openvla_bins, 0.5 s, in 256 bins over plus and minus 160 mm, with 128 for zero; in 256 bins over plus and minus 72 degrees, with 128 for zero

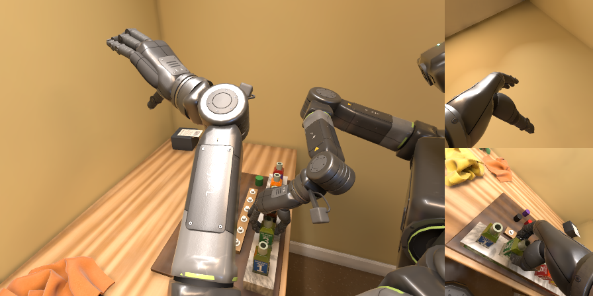R 118 209 577, 0 85 52, -95 -16 26, 30, tips 15 25 124, 24 71 125, 6 71 125, -10 42 56, -22 41 51. L -159 -142 435, -73 2 68, 29 92 28, 96, tips 15 12 123, 21 -106 124, 4 -106 125, -13 -107 122, -28 -104 102. Camera 574, -2 -87 -49

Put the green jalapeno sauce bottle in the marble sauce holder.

128 136 133 128 128 128 42 128 128 128 128 128 128 128 128 128 128 128 128 128 128 128 128 128 128 128 128 128 255 128 128 128 128 128 128 128 128 128 128 128 128 128 128 128
